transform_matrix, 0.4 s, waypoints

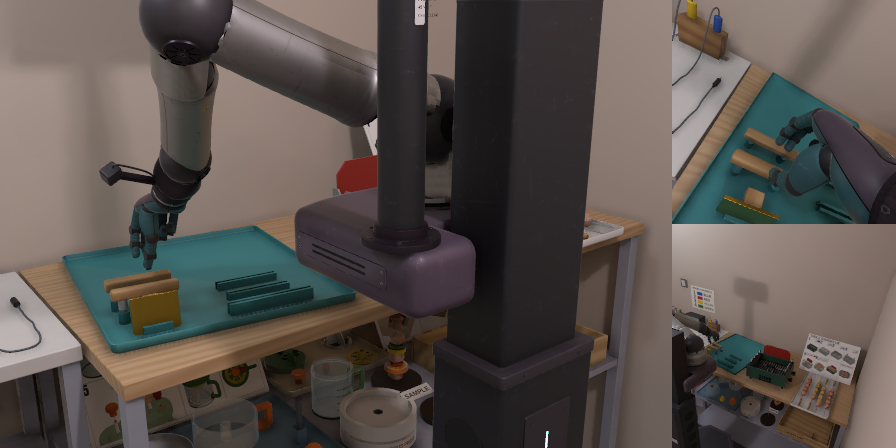R 495 245 115, 13 14 -98, 98 -16 11, 31, tips 15 24 124, 24 70 125, 6 70 125, -10 40 67, -21 39 60. Base. Camera -650 665 520, 78 -56 -29, -59 -81 -1
matrix: 0.146 0.980 0.133 0.495 0.977 -0.164 0.139 0.245 0.158 0.109 -0.981 0.115; gripper: 0.031; thumb: 0.015 0.024 0.124; index: 0.024 0.070 0.125; middle: 0.006 0.070 0.125; ring: -0.010 0.040 0.067; little: -0.021 0.039 0.060
base: 0.000 0.000 0.000

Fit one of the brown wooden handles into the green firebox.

matrix: 0.148 0.980 0.134 0.496 0.976 -0.166 0.140 0.248 0.159 0.110 -0.981 0.062; thumb: 0.015 0.023 0.124
